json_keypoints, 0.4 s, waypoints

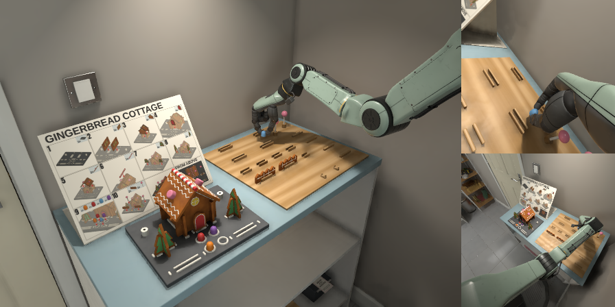R 769 140 62, 5 1 -100, 75 65 5, 4, tips 19 39 149, 21 71 150, 8 54 76, -13 51 68. Camera -253 689 631, 80 -32 -50, -39 -92 -4
{"arm": {"points": [762.7, 138.5, 181.8, 759.4, 132.3, 61.4, 777.6, 148.1, 62.5], "thumb": [19.2, 39.0, 148.6], "index": [21.4, 70.6, 149.8], "middle": [8.1, 53.8, 76.3], "ring": [-13.5, 50.9, 68.2]}}

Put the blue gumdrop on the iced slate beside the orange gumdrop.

{"arm": {"points": [691.0, 198.4, 206.8, 692.3, 188.4, 86.8, 707.4, 201.5, 87.5], "thumb": [20.3, 48.8, 146.1], "index": [23.0, 61.3, 146.8], "middle": [8.1, 53.7, 76.2], "ring": [-13.4, 50.9, 68.1]}}
